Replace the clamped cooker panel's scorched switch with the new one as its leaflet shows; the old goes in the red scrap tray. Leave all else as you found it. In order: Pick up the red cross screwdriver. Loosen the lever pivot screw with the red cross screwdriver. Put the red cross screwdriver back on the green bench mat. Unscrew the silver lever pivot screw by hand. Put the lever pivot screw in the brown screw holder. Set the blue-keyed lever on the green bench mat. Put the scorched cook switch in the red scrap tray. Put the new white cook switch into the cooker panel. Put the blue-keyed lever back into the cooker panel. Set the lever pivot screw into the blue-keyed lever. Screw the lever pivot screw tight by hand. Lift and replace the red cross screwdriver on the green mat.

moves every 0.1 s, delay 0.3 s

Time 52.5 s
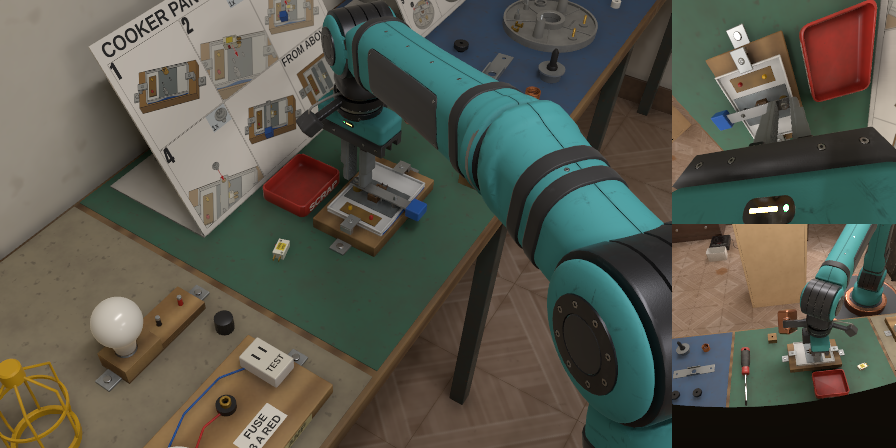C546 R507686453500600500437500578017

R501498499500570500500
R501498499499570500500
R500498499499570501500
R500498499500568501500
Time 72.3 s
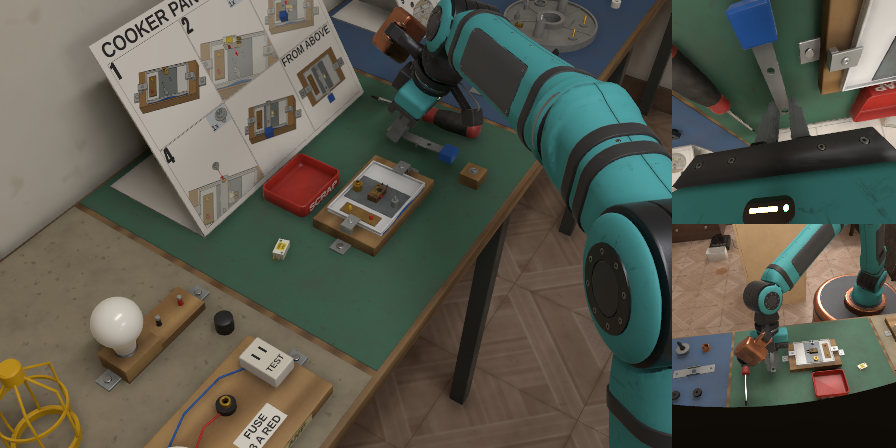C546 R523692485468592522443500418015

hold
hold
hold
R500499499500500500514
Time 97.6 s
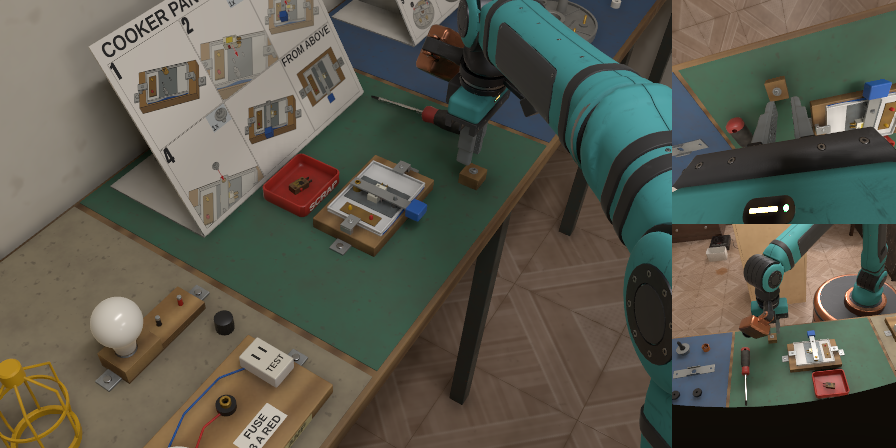C546 R551686464498600500443499418021

hold
hold
hold
R501502499
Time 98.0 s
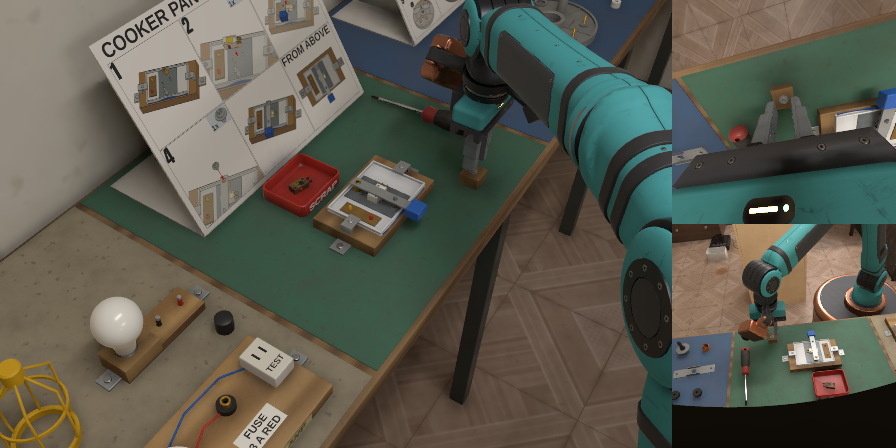C546 R551688464500600500443500418021

R501506499
R501508499
R501507499
R501504499
R501502499
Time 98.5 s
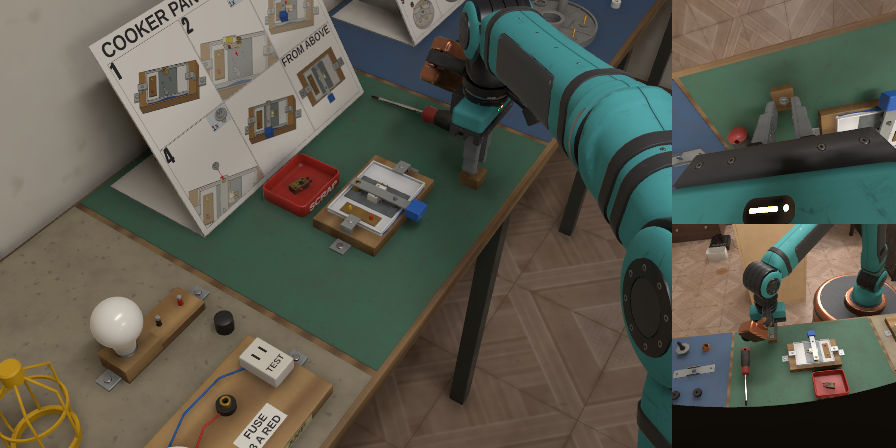C546 R552690464500600500443500418021

hold
R501499499500500500479
hold
hold
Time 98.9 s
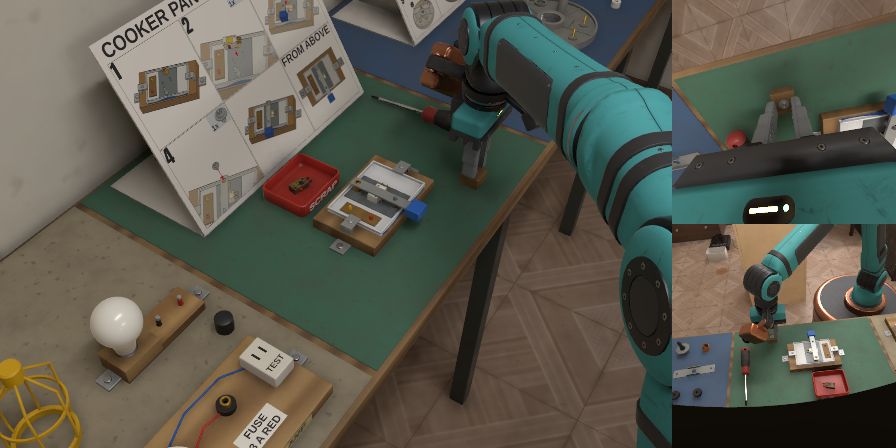C546 R552692464500600500443500418021

R500499499
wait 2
R501497499
R501495499
R501487499
R499479499
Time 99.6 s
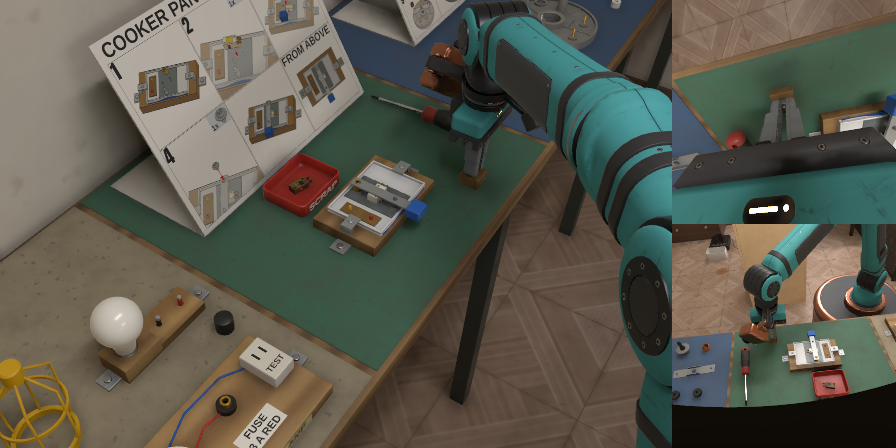C546 R552692464500600500443500418007

R492472497500497500500
R481469494500494500500
R464473489500488500500
R448480484500483500500
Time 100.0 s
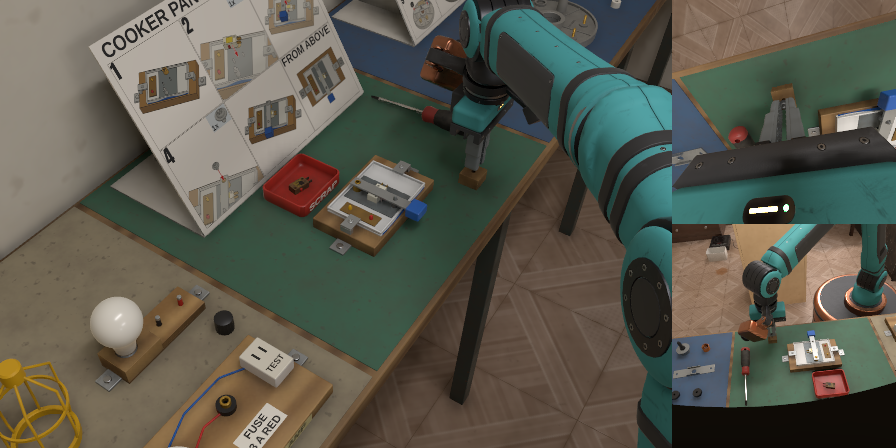C546 R551686464500600500444500417007

R434488481500479501500
R428493480500477501500
R428498480500477501500
R433501481500478501500
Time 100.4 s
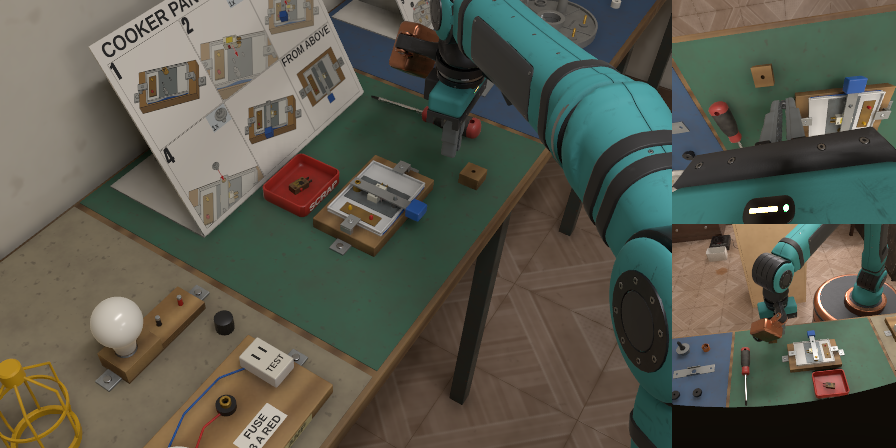C546 R536679460501600500459500409007

R446505484500482501500
R462507488499487501500
R479508493
R491507496
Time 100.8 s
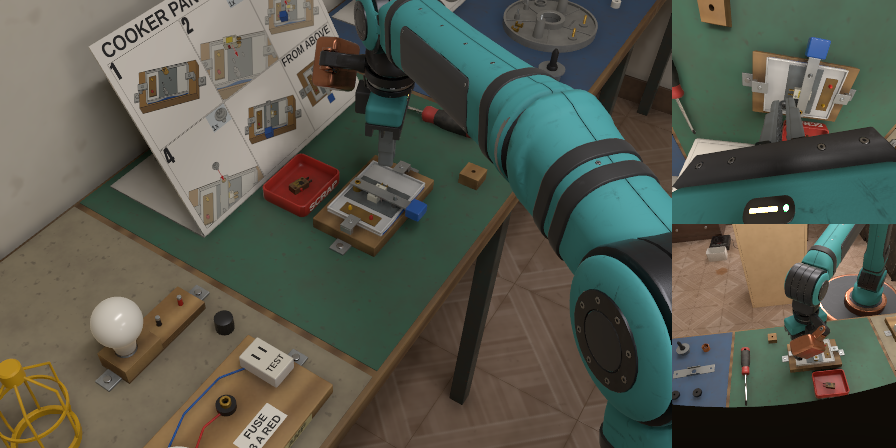C546 R515679455500600500481500402007

R498504498500499500500
hold
hold
hold
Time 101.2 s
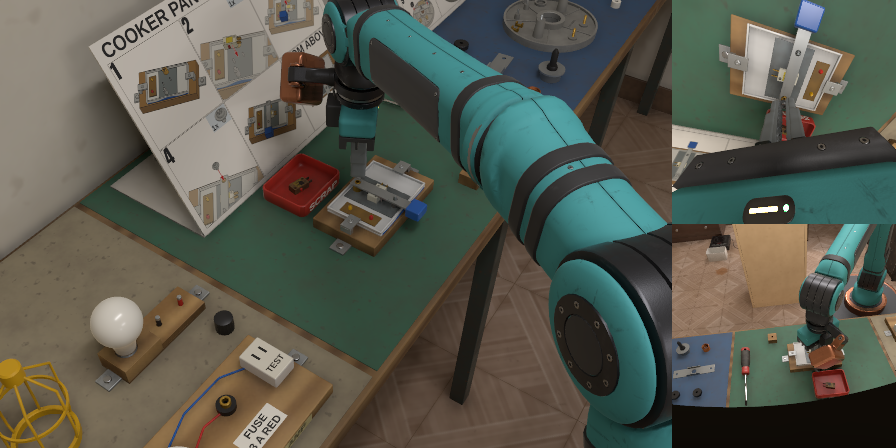C546 R507682453500600499489499401007

R501500499
R501502499
R501504499
R501505499
R501505499
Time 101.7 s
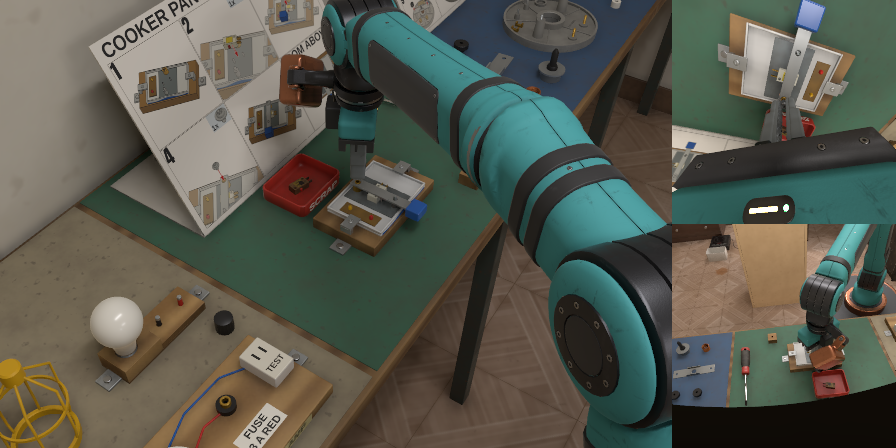C546 R507683453500600500490500401007

R500504499
R500503499
hold
hold
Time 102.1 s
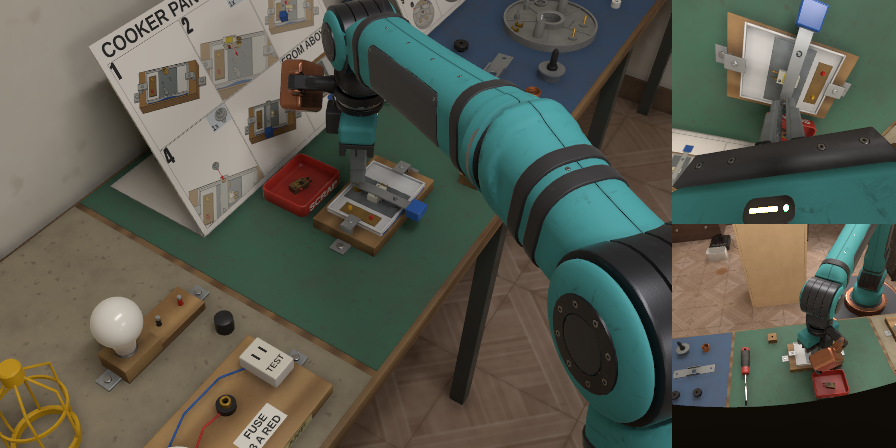C546 R507685453500600500490500401007

R501499499500523500500
R501499499500546500500
R501499499500563500500
R501499499501568500500
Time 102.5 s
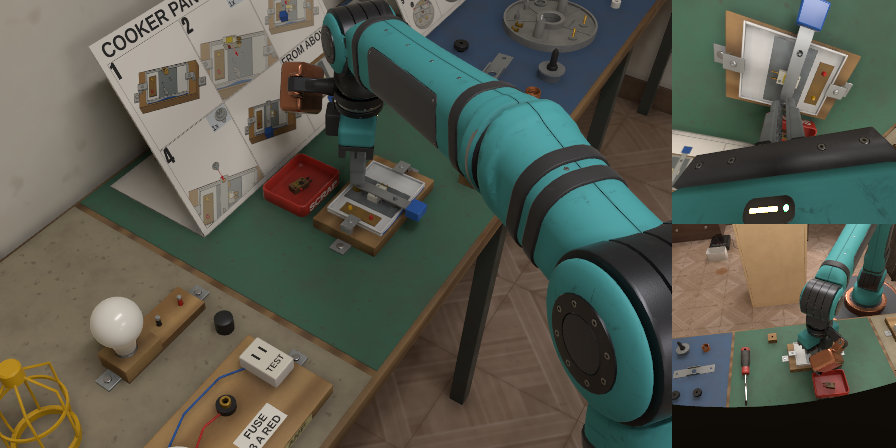C546 R507686453500600500485500401007

R501499499501569499500
R501499499500569499500
R501499499500569500500
R501499499500569500500
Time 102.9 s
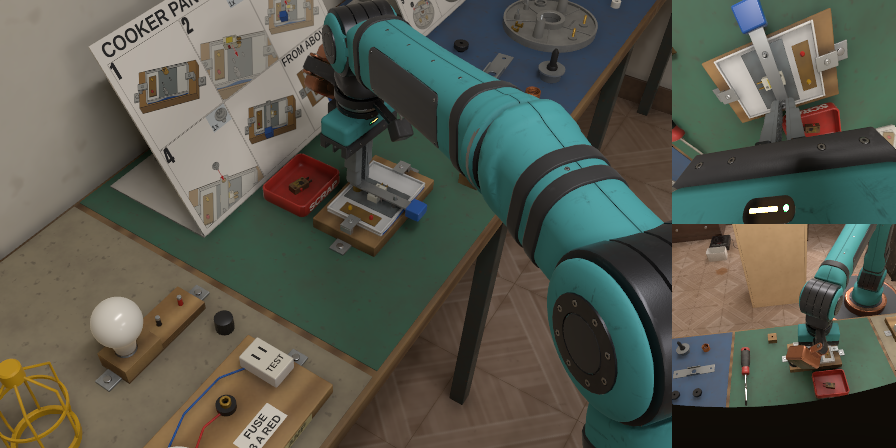C546 R507686453499600500421500439007

R501499499500570500500
R500499499500570499500
R500499499500570499500
R500499499500569500500
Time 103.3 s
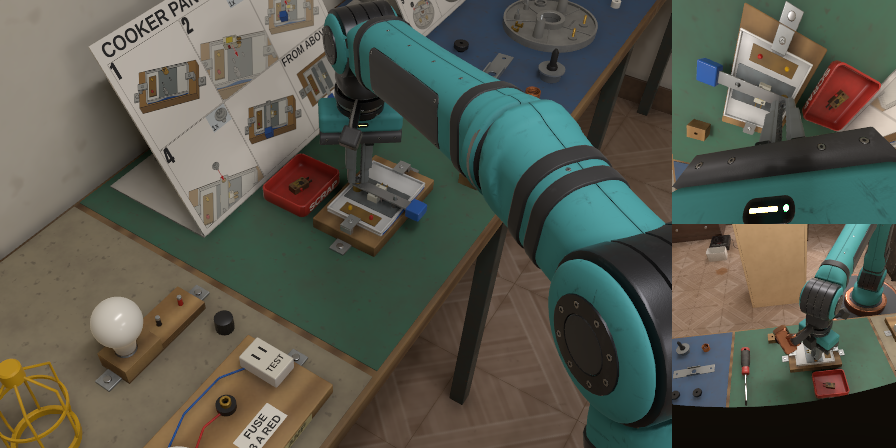C546 R507686453499600500401499515007

R500499499500569500500
R500499499499570501500
R501499499499570500500
R501499499500570501500
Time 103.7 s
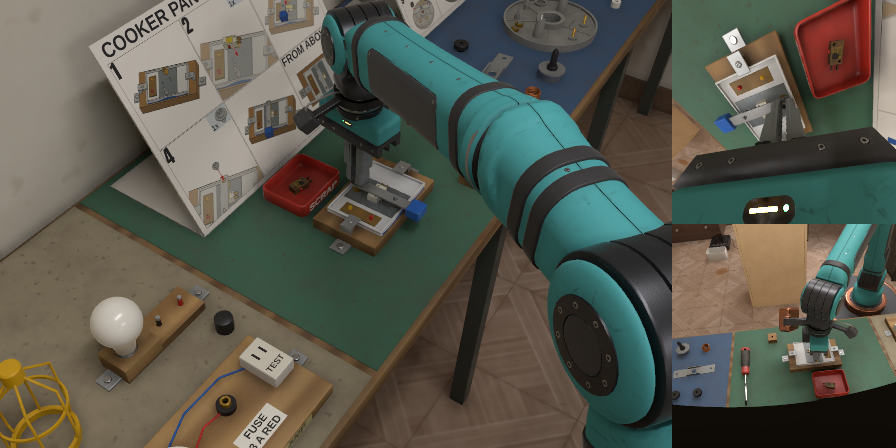C546 R507686453500600501443499582007

R501499499500569500500
R500499499500569500500
R500499499499569500500
R500499499500563501510
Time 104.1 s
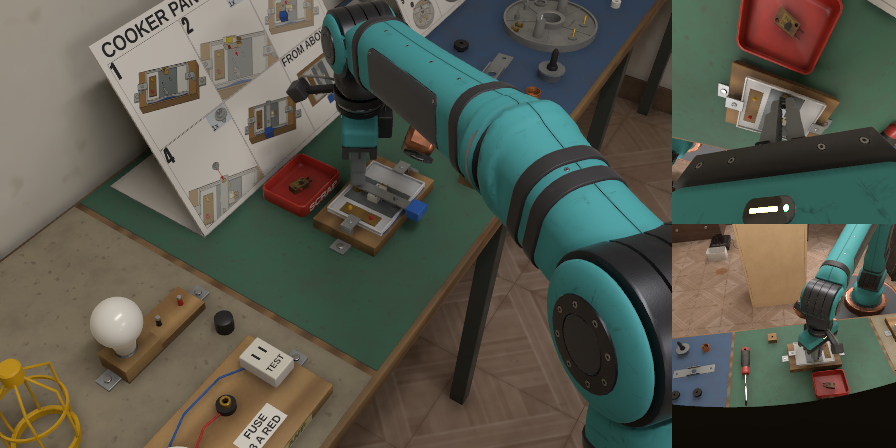C546 R507686453500600501522499598007

R501499499500542501500
R501499499500514501500
R501499499500480500500
R501498499500454500500
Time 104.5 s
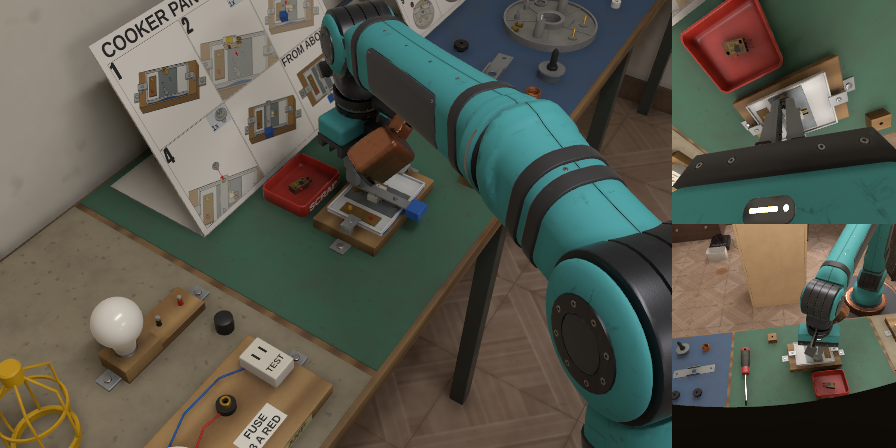C546 R507686453500600500581500559007

R501498499500438500500
R500498499500432500500
R500498499500430500500
R500498499501430500500
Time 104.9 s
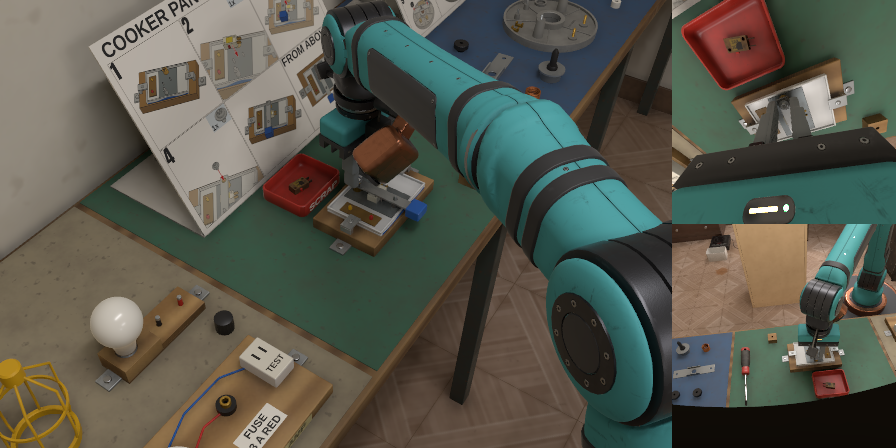C546 R507686453500600500553500585017

R501498499501430500500
R501498498501430500500
R501499499500430500500
R501499499500430500500
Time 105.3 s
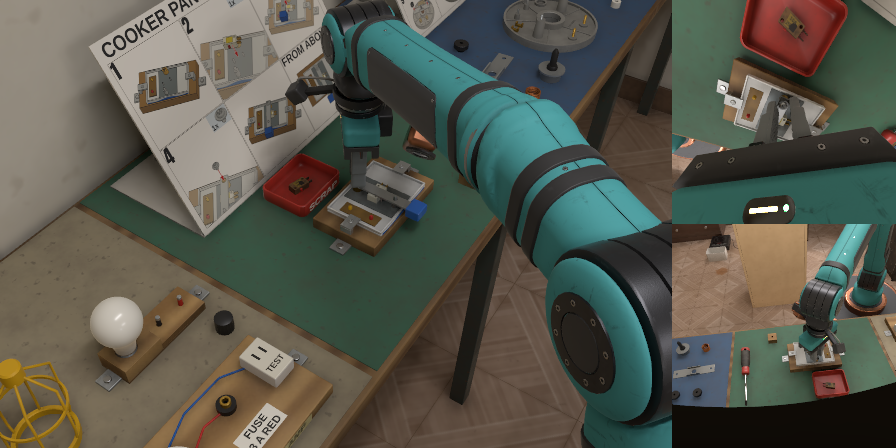C546 R507686453500600500475500597017

R501498499500431500500
R501498499500431500500
R500498499500431501500
R500498499500430501500
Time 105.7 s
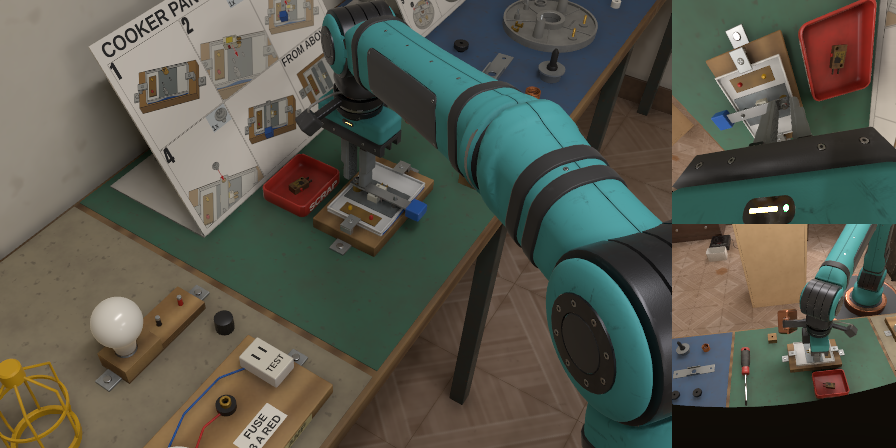C546 R507686453500600500412500548017

R501498499501430501500
R501498499501430500500
R501498499501431500500
R500499499500431500500
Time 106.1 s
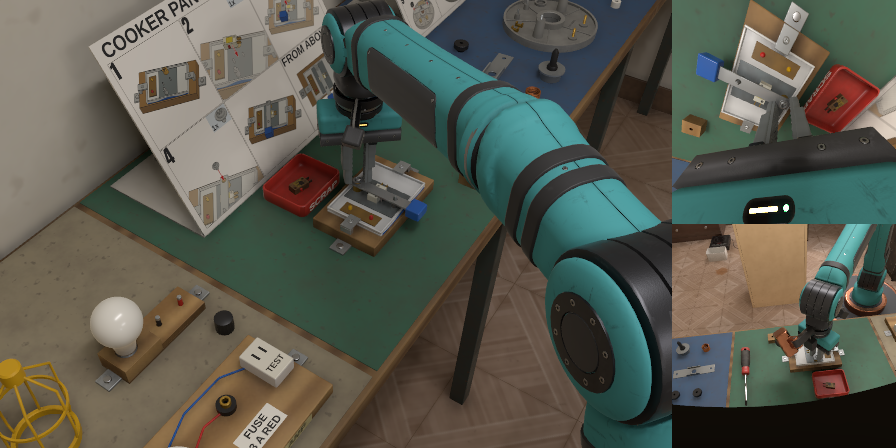C546 R507686453500600499405500469017

R501499499500431500500
R501499499500430501500
R501498499500430501500
R501498499500430500500
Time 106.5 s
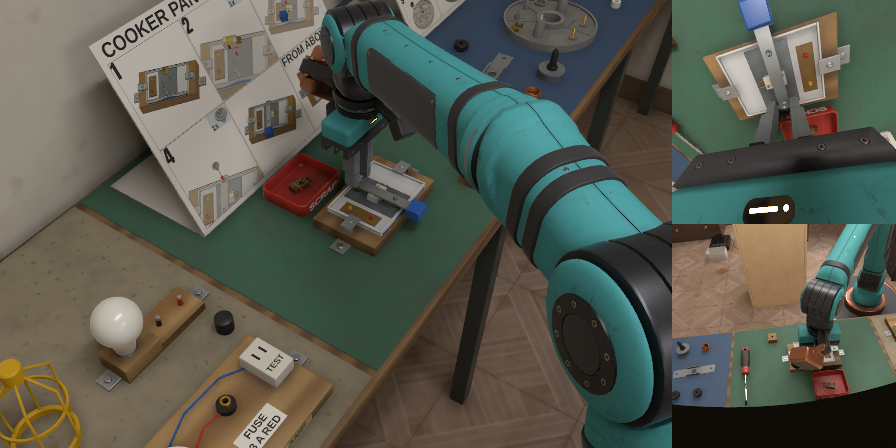C546 R507686453500600500457500410017

R501498499500431500500
R500498499500431500500
R500498499500431500500
R500499499500430500500
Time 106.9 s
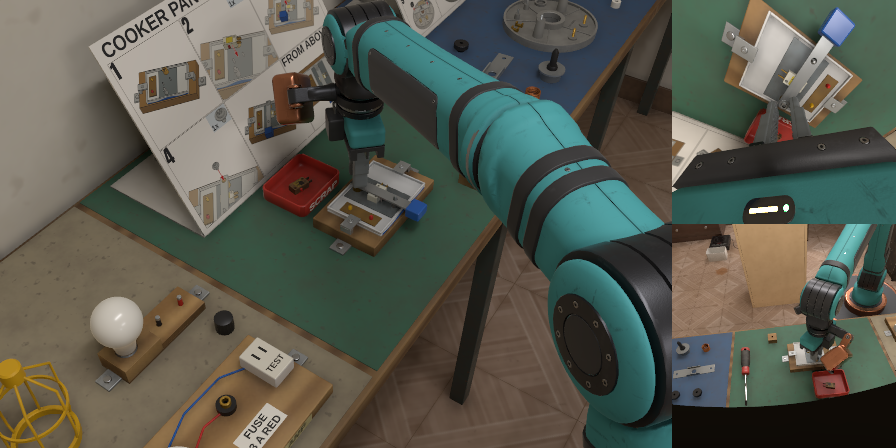C546 R507686453500600500537500407017

R501499499500430500500
R501499499500430500483
R501498499500445500500
R501498499500467499500
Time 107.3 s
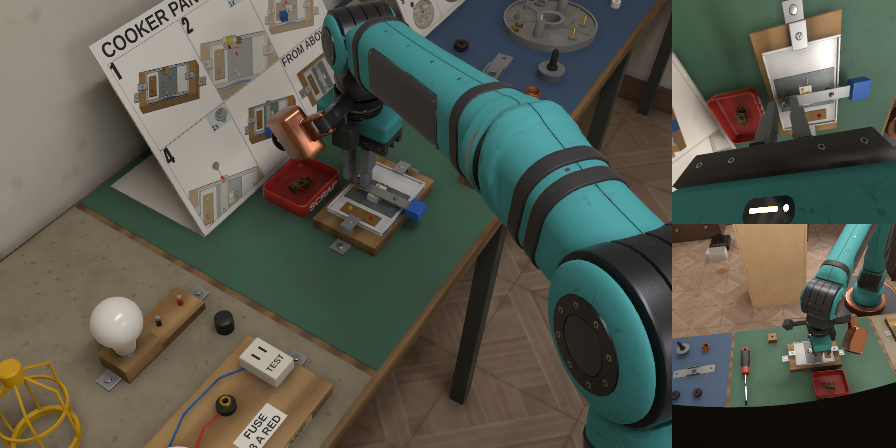C546 R507686453500600501589500454017

R501498499500501499500
R501498499500532500500
R501498499500555500500
R501498499500566500500
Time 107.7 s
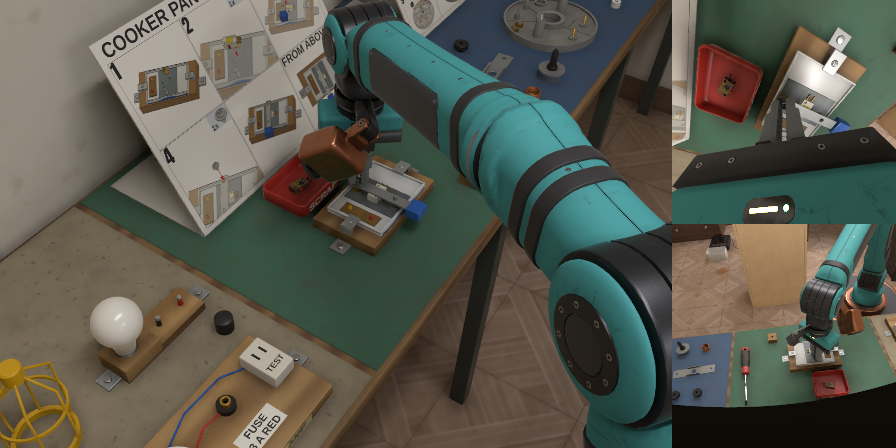C546 R507686453500600500600500508007

R501498499500569500500
R501498499500569501500
R501498499500569501500
R501498499500570500500
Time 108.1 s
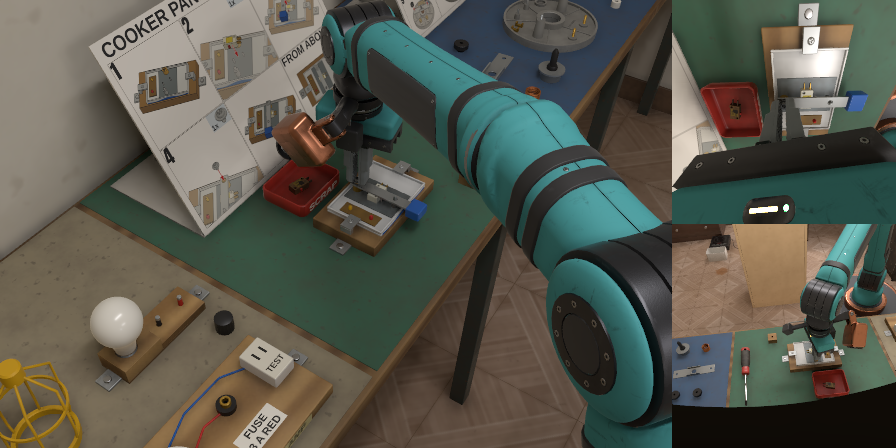C546 R507686453500600500587500452007

R501498499500570500500
R501498499500570499500
R501498499501569500500
R501498499501569499500
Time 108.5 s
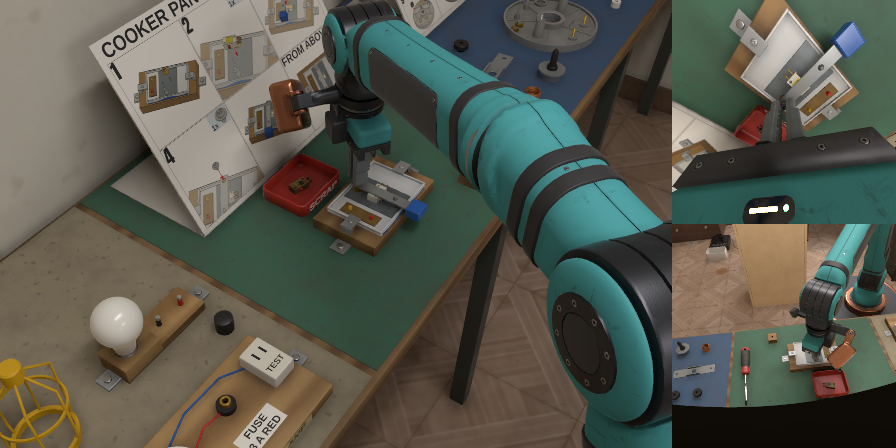C546 R507686453500600499515499401007

R501498499501570500500
R501498499500570500500
R501498499500570500500
R501498499500569500500
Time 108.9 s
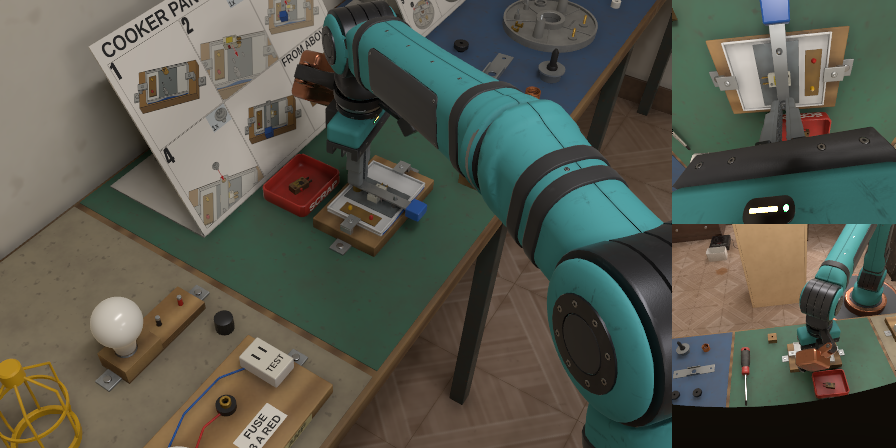C546 R507686453500600500438500421007

R501498499500569499500
R501498499500569500500
R501498499500570500500
R501498499500570500500
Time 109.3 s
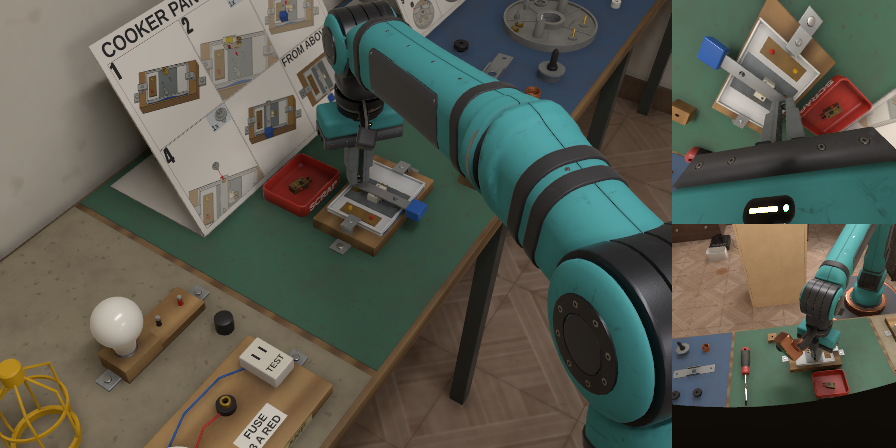C546 R507686453499600500400499491007

R501498499499570500500
R501498499499570500500
R501498499499570500500
R501498499500569500500
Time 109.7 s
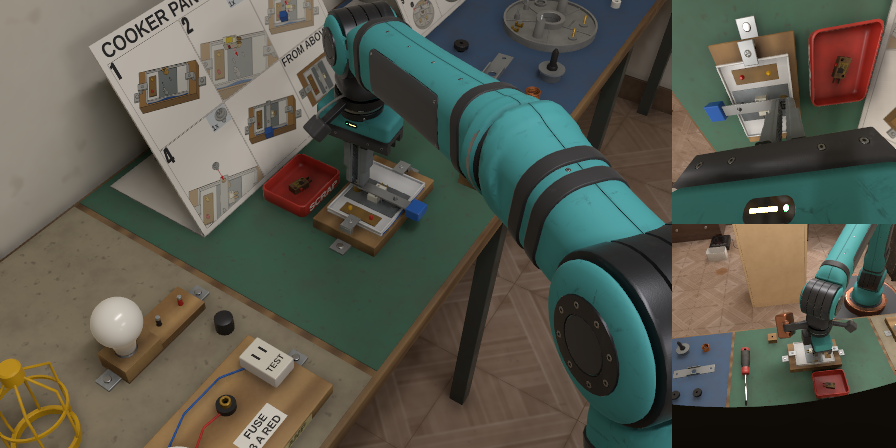C546 R507686453500600500425499566007

R501498499500569500500
R501498499500569500500
R501498499499570500500
R501498499499570500500
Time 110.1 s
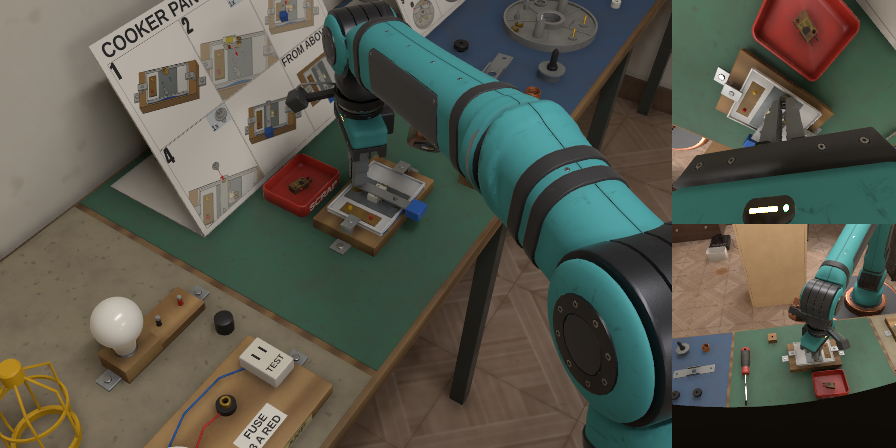C546 R507686453500600500497500600007

R501498499500566500500
R501498499500547500500
R501498499500525500500
hold
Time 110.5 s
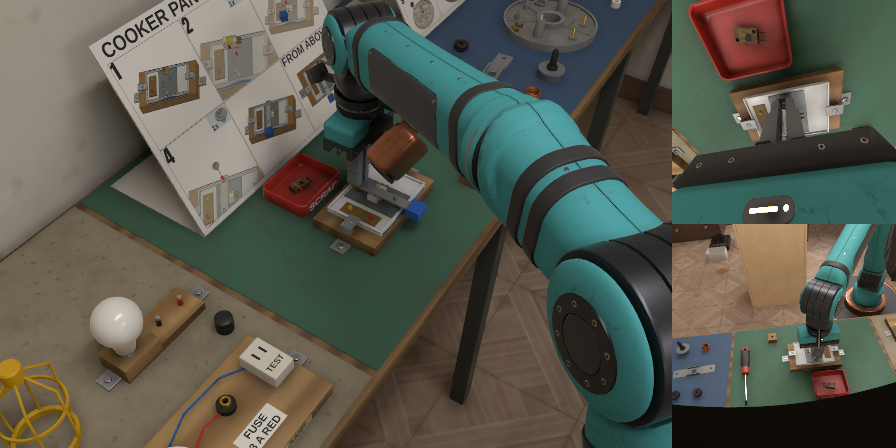C546 R507686453500600500570500571007

hold
hold
hold
R501498499500500500510
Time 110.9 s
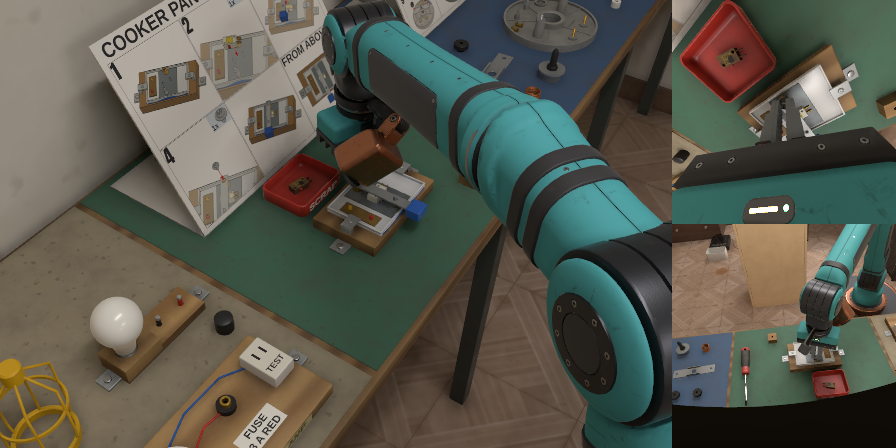C546 R507686453500600500584500554007

R501498499500496500500
R501498499501477500500
R500499499501456500500
R500499499501439500500
R500498499500433500500
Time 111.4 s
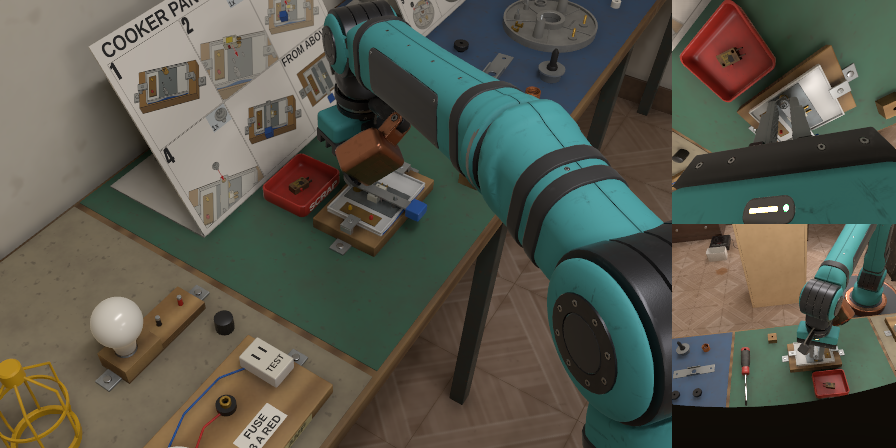C546 R507686453500600500580500560017

R501498499500431500500
R501498499500430500500
R501499499501430500500
R500499499501430500500
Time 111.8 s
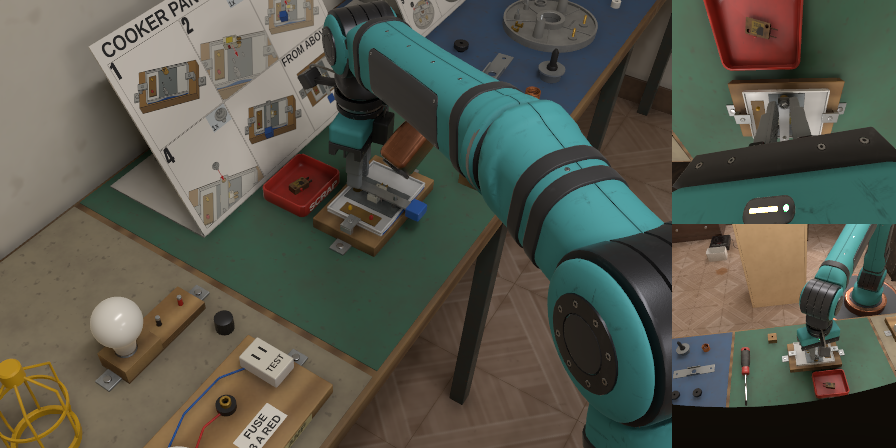C546 R507686453499600500519500598017

R500498499501431500500
R501498499501431500500
R501498499501431500500
R501498499501430500500
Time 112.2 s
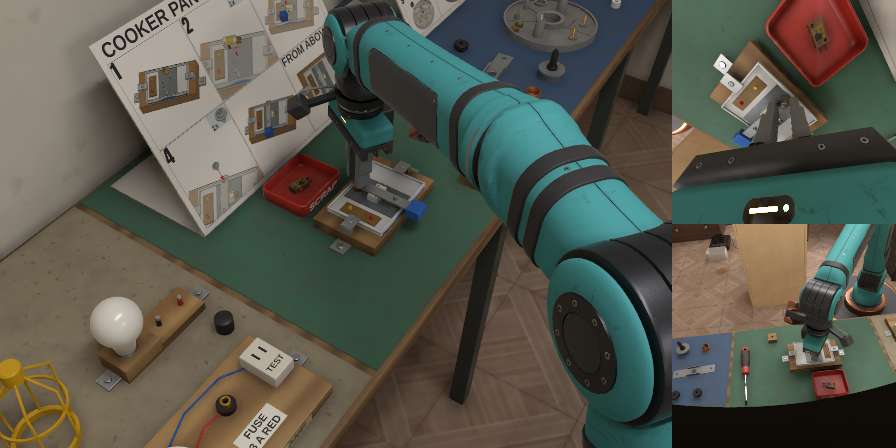C546 R507686453500600500442500581017

R500498499500430500500
R500498499500430500500
R501499499500431500500
R501499498501431500500
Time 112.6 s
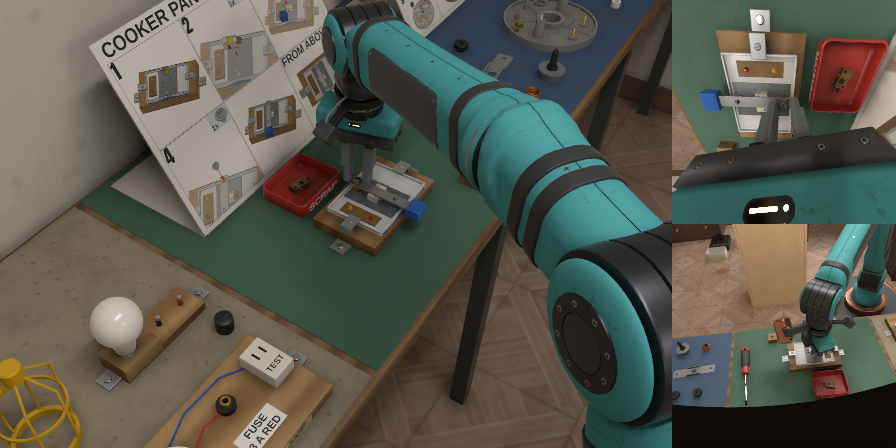C546 R507686453500600500401500513017

R501498498501431501500
R501498499500430501500
R501498499500430500500
R501499500500430500500
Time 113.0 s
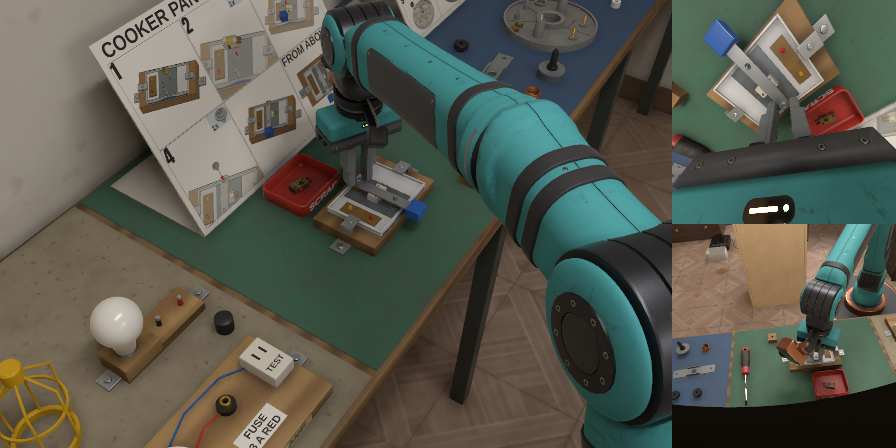C546 R507686453500600500422500437017

R500498499500430500500
R501498499500431500500
R501498499500431500500
R501499499500431500500
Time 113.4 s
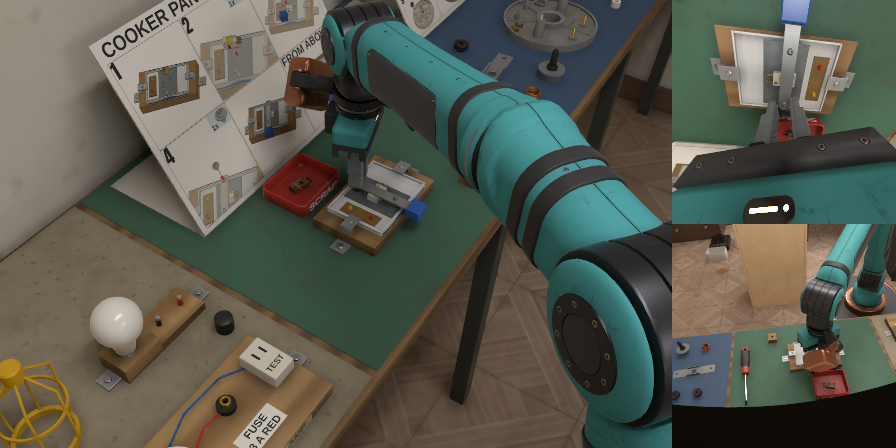C546 R507686453500600500483500401017

R500499499500430500500
R500499499499430500500
R500498499499430500500
R501498499499431500500
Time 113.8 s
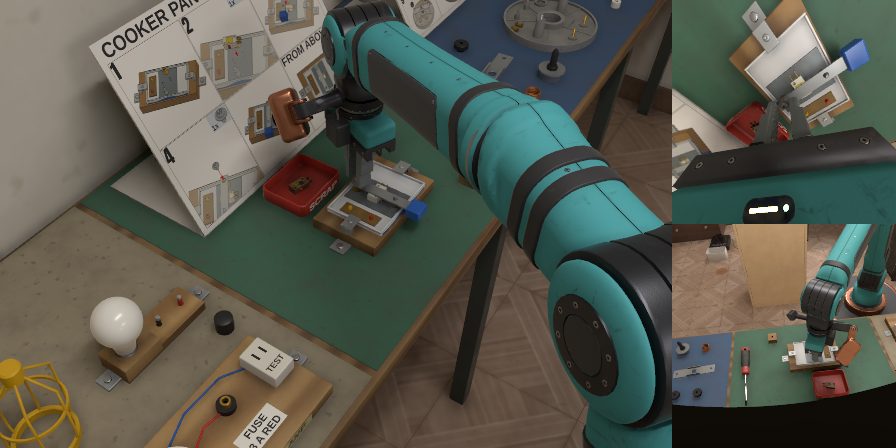C546 R507686453500600501567500426017

R501498499500441500483
R501498499500462500500
R501498499500493500500
R501498499500527500500
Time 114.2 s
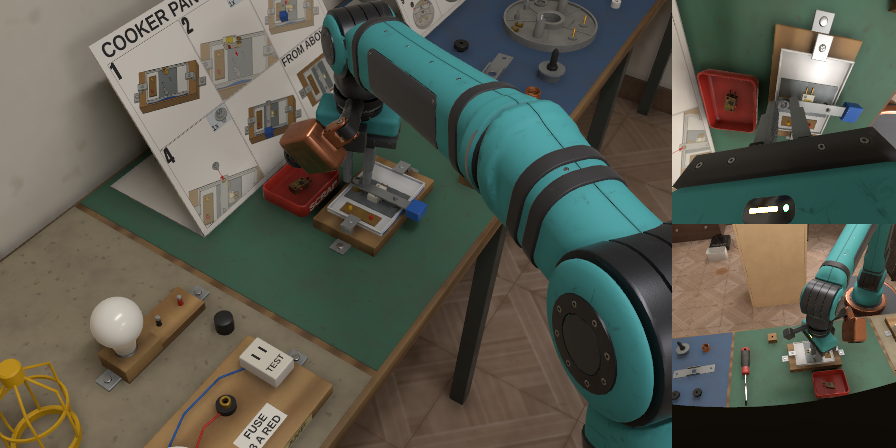C546 R507686453500600500600500496008

R501498499500551500500
R501499499500564500500
R501498499500568500500
R501499499500569500500
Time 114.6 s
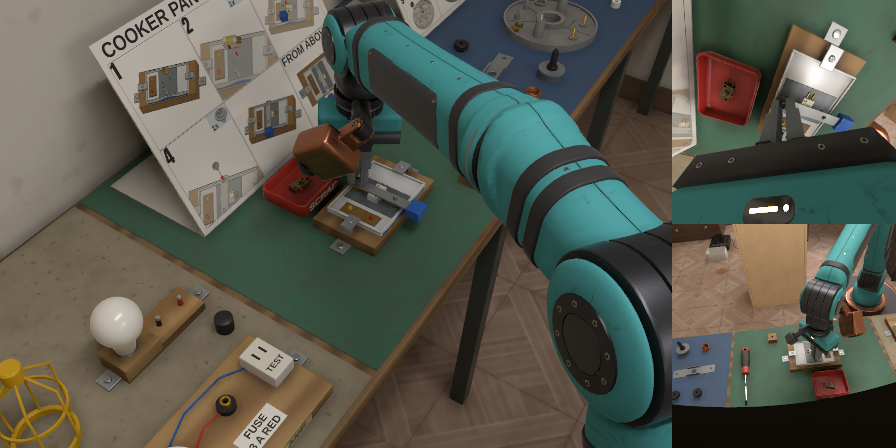C546 R507686453500600500600500492007

R501499499501570500500
R501498499501570500500
R501498499501570500500
R501498499500570500500
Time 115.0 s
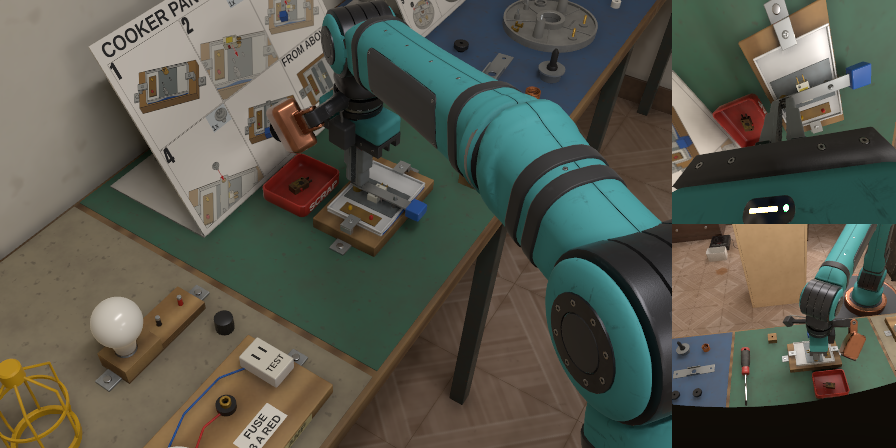C546 R507686453500600499556499417007

R501498499500569500500
R501498499501569500500
R501498499501569499500
R501498499501570499500
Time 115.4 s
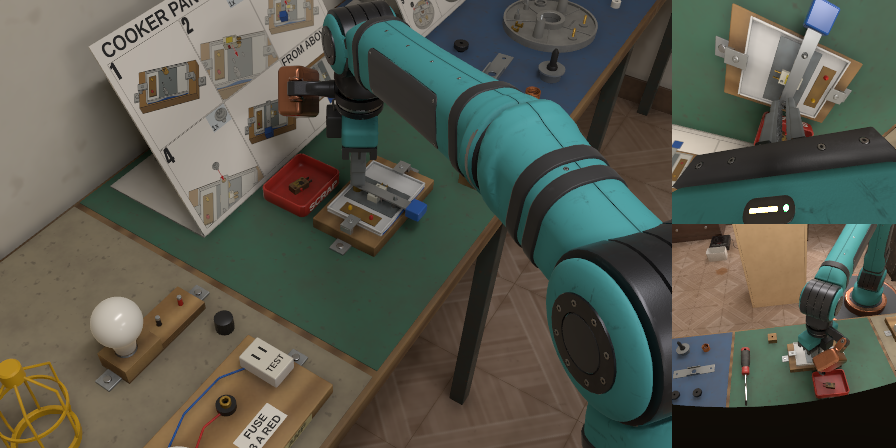C546 R507686453500600499478499402007

R501498499500570500500
R501498499500570500500
R501498499500570500500
R501498499500569499500
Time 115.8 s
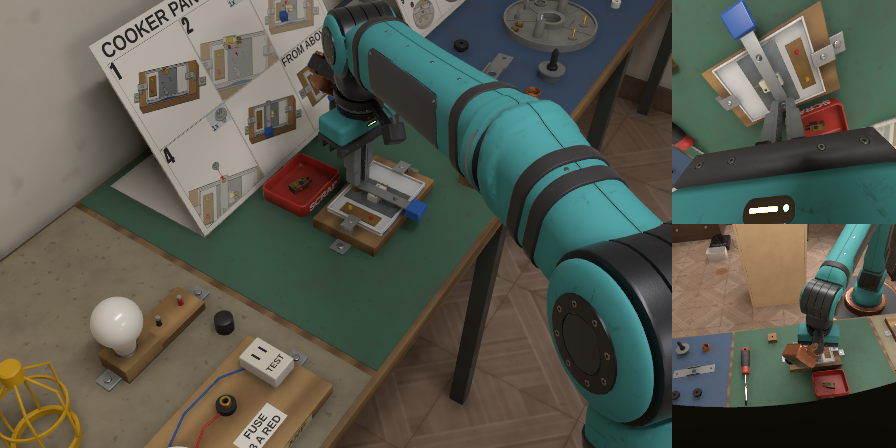C546 R507686453500600500414500449007

R501498499500569499500
R501498499500569500500
R501498499500570500500
R501498499500570500500
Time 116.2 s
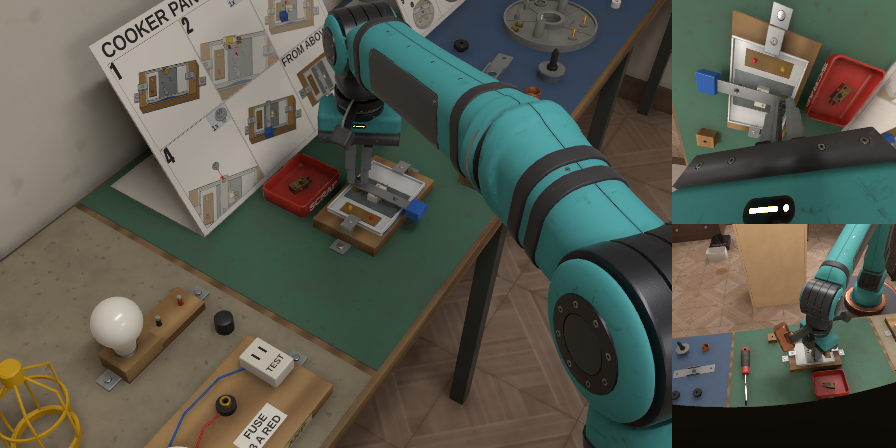C546 R507686453500600500404500527007

R501498499499570500500
R501498499499570500500
R501498499499569500500
R501498499500569500500
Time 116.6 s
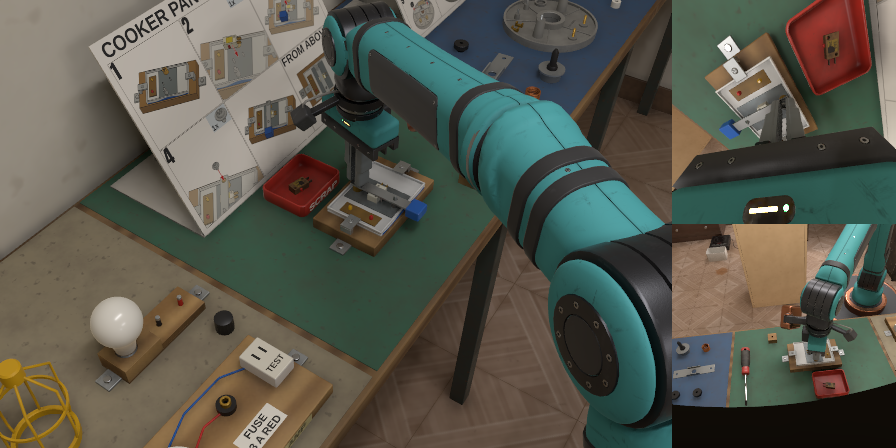C546 R507686453500600501454499589007

R501498499500569500500
R501498499500570500500
R501498499500568500500
R501498499500552500500
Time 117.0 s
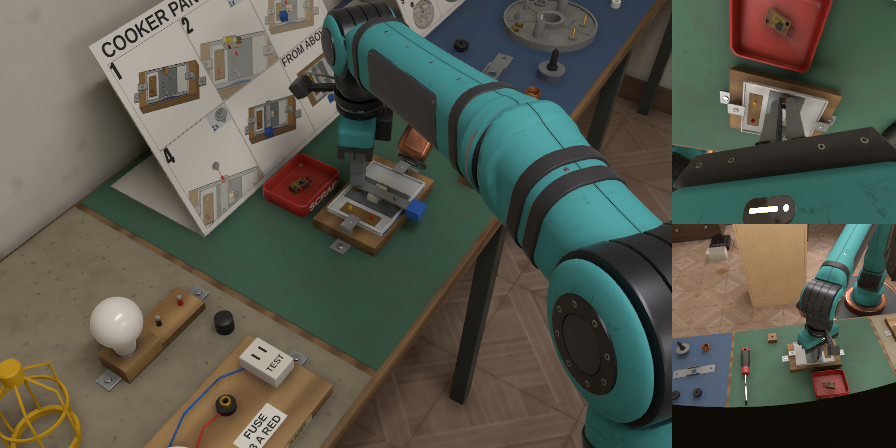C546 R507686453500600500533500594007

hold
R501498499500511501500
hold
hold
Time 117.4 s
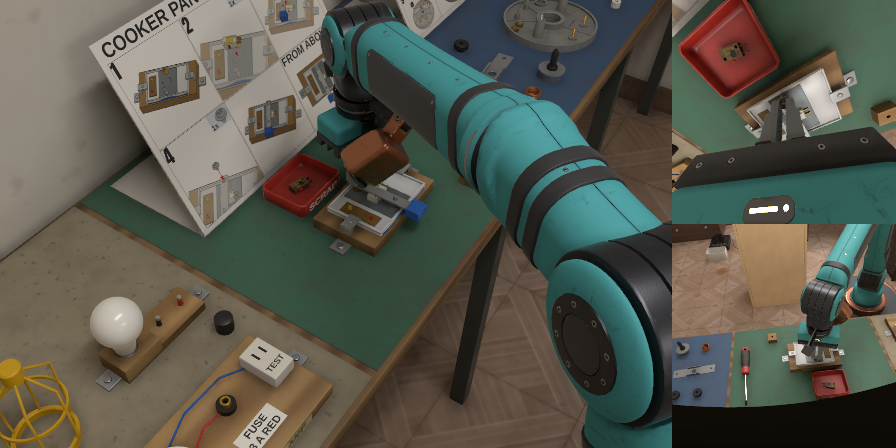C546 R507686453500600500583500556007

hold
R501498499500500500510
R501498499500496500500
R500498499500477500500
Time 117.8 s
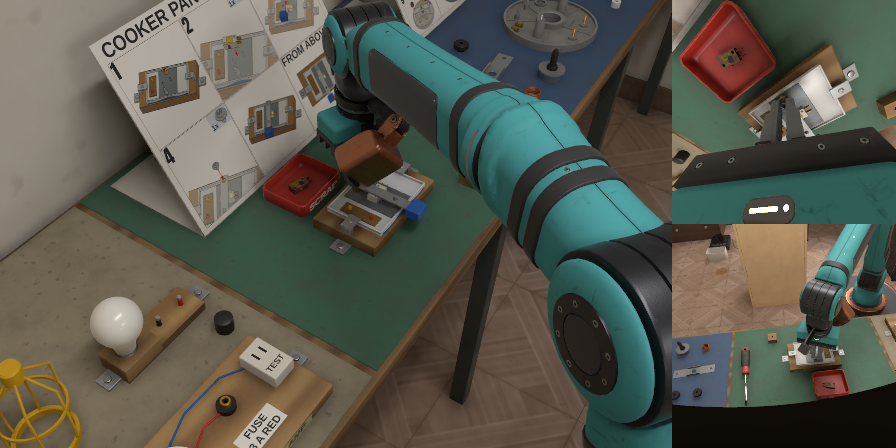C546 R507686453500600500584500554007

R500499499500456500500
R500499499500439500500
R501499499501433500500
R501498499501431500500
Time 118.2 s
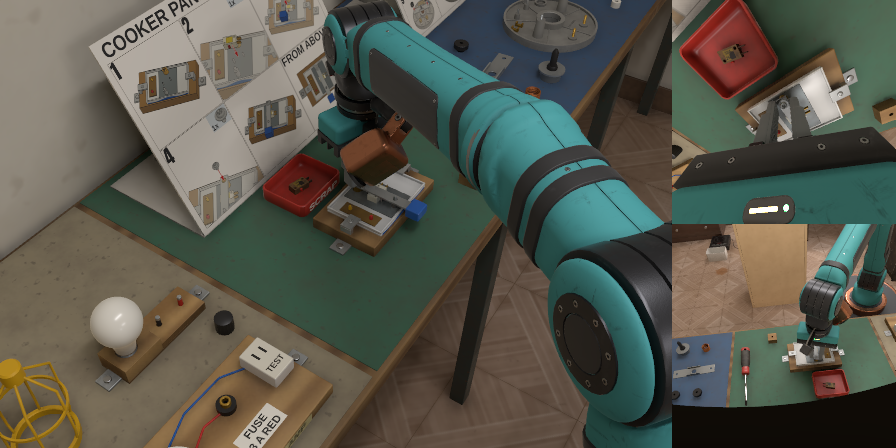C546 R507686453500600500571500571017

R501498499501430500500
R500498499500430500500
R500499499500430500500
R501499499501431500500
